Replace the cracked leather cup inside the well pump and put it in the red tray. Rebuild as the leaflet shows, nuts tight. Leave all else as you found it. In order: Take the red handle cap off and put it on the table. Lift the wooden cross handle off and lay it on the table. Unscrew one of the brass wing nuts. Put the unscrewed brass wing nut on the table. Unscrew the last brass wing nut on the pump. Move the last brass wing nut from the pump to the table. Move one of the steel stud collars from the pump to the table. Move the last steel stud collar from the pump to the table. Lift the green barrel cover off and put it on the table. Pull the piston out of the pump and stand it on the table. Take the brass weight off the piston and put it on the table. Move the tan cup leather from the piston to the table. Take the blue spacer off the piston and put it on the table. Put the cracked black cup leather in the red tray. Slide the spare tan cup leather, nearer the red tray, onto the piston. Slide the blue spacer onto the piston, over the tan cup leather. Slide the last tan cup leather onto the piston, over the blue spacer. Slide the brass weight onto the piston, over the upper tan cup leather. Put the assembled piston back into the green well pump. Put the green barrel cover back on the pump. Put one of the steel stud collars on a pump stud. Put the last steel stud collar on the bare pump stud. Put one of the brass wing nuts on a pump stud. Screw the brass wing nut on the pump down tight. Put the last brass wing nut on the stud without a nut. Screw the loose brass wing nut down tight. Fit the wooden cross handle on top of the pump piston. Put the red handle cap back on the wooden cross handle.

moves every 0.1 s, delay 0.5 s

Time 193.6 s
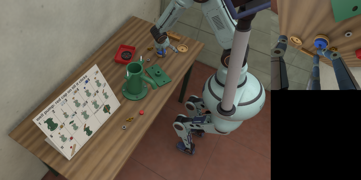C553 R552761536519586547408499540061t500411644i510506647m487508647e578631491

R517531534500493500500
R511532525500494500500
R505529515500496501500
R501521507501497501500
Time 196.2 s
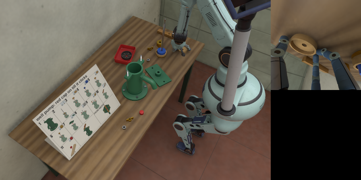C553 R574787562508587549402498520052t500418646i506505647m490506647e576647518

R500489500t500515503
R500476500i489491492m512492492
R501462499500503500500
R500451498500505499500m513493492
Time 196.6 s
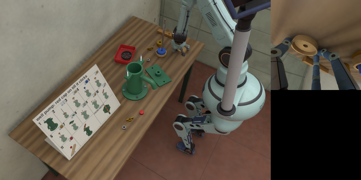C553 R574787562508587549402498520047t500424645i506506647m492507647e576647518

R498447497500506499500
R497446495500506500500
R495445493500506500500m511492492
R493447492500506499500
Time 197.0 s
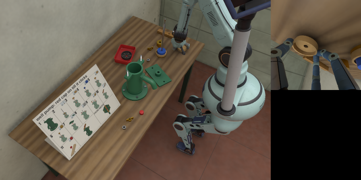C553 R574779562509586549402498521044t500427646i505505646m493506646e581639511

R490448491500506499500
R486449490500506500500
R482450489499506500500i489492493m513493493
R478452490499506500500
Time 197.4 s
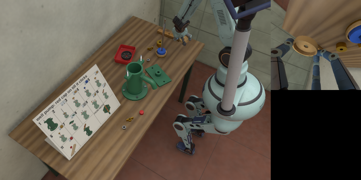C553 R573756560513586549404498529044t500427646i505505646m493506646e594625495

R473455491500506499500
R467458493500506499500t501512502m511491493
R461462496500506500500
R458467499500506500500t501512502m512491492
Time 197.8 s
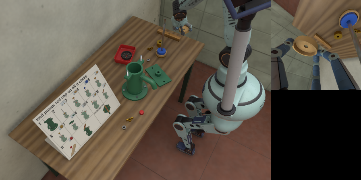C553 R567730555517587547408498538044t500427646i505505646m493506646e604618482

R461475502500505500500
R467484504501504500500t501512502m513493492
R477490504
R486495503500501500500
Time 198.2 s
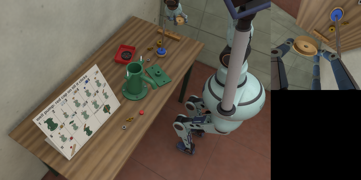C553 R556713552521587545411498545044t500427646i505506647m493506647e604618481

R494498502t501511502i488492492m511491492
hold
Rt501511502m512491492
Rt501512502m512492492
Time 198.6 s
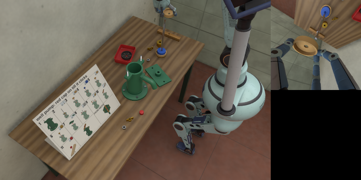C553 R540703552524587544414498552044t500428646i505506647m493506647e595621485

Rt501512502m512493492
Rt501511502
Rt501511502m513494492
Rt501511502i489492493m511491493
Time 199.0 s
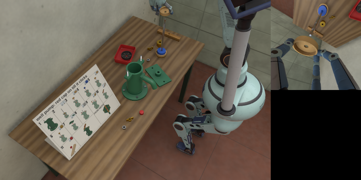C553 R538702553525587543415498552044t500428646i505506647m493506647e594622486

R500501499t502511502
R501507499t502511502i488493493
R501514499499500501500t502511502m512491492
R501520498t502511502m513492492
R501524498499500501500t502511502m513493492
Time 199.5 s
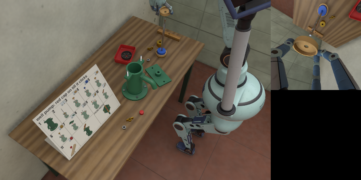C553 R538702553525587543415498552044t500428646i505506647m493507646e594622486

R501525499t502511502
R500523500t502511502m511491492
R500519500t502511502
R500515500t502511502
